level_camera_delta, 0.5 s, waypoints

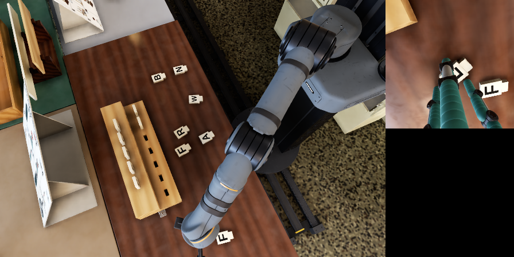R 26 994 22, 0 100 1, 70 -1 72, 54. Base. Camera 1013, 1 93 37, 100 -1 0

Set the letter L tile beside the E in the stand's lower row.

R500504500500500500482
